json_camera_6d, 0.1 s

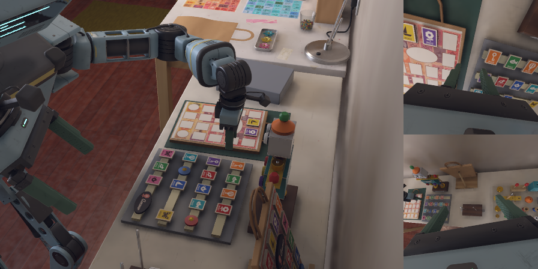R -184 58 735, 66 58 48, -3 66 -75, 110. L 82 14 1403, 1 78 63, -24 61 -76, 44. Base. Camera 951, -1 -78 -62
{"right": {"position": [-0.184, 0.058, 0.735], "rotation": [0.753, -0.477, -0.454, -0.033, 0.661, -0.750], "gripper": 0.110}, "left": {"position": [0.082, 0.014, 1.403], "rotation": [0.972, 0.144, -0.187, -0.236, 0.611, -0.755], "gripper": 0.044}, "base": [0.000, 0.000, 0.000]}

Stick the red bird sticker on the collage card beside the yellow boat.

{"right": {"position": [-0.185, 0.058, 0.735], "rotation": [0.752, -0.478, -0.454, -0.033, 0.660, -0.750], "gripper": 0.110}, "left": {"position": [0.052, 0.041, 1.370], "rotation": [0.968, 0.153, -0.197, -0.250, 0.609, -0.753], "gripper": 0.046}, "base": [0.000, 0.000, 0.000]}
